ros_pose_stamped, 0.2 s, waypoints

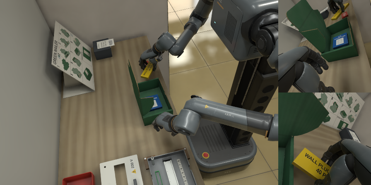R 430 -181 907, -1 0 -100, 82 -57 -1, 40, tips 17 17 123, 26 74 124, 6 74 124, -15 74 121. L 436 242 935, 0 -3 -100, -52 85 -3, 42, tips 17 -18 123, 26 -76 125, 6 -76 125, -15 -76 121. Base. Camera 553 726 1776, -3 -65 -76, -98 19 -12
right_pose: {position: {x: 0.4298, y: -0.1813, z: 0.9068}, orientation: {x: -0.886, y: -0.465, z: 0.006, w: 0.002}}
right_gripper: {position: 0.0401}
right_thumb: {thumb_x: 0.0168, thumb_y: 0.0172, thumb_z: 0.1234}
right_index: {index_x: 0.0260, index_y: 0.0735, index_z: 0.1244}
right_middle: {middle_x: 0.0056, middle_y: 0.0741, middle_z: 0.1240}
right_ring: {ring_x: -0.0150, ring_y: 0.0741, ring_z: 0.1205}
left_pose: {position: {x: 0.4357, y: 0.2419, z: 0.9354}, orientation: {x: 0.269, y: -0.963, z: 0.017, w: 0.003}}
left_gripper: {position: 0.0420}
left_thumb: {thumb_x: 0.0168, thumb_y: -0.0175, thumb_z: 0.1233}
left_index: {index_x: 0.0262, index_y: -0.0758, index_z: 0.1246}
left_middle: {middle_x: 0.0056, middle_y: -0.0763, middle_z: 0.1246}
left_ring: {ring_x: -0.0152, ring_y: -0.0764, ring_z: 0.1214}
base: {forward: 0.0000, left: 0.0000, turn_left: 0.000}

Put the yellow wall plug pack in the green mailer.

right_pose: {position: {x: 0.4523, y: -0.0634, z: 0.9168}, orientation: {x: -0.763, y: -0.646, z: 0.003, w: 0.004}}
right_gripper: {position: 0.0264}
right_thumb: {thumb_x: 0.0179, thumb_y: 0.0296, thumb_z: 0.1215}
right_index: {index_x: 0.0250, index_y: 0.0652, index_z: 0.1228}
right_middle: {middle_x: 0.0056, middle_y: 0.0707, middle_z: 0.1232}
right_ring: {ring_x: -0.0151, ring_y: 0.0728, ring_z: 0.1202}
left_pose: {position: {x: 0.4358, y: 0.2417, z: 0.9354}, orientation: {x: 0.269, y: -0.963, z: 0.017, w: 0.003}}
left_gripper: {position: 0.0421}
left_thumb: {thumb_x: 0.0168, thumb_y: -0.0179, thumb_z: 0.1235}
left_index: {index_x: 0.0260, index_y: -0.0759, index_z: 0.1245}
left_middle: {middle_x: 0.0056, middle_y: -0.0755, middle_z: 0.1243}
left_ring: {ring_x: -0.0155, ring_y: -0.0762, ring_z: 0.1213}
base: {forward: 0.0000, left: 0.0000, turn_left: -0.001}
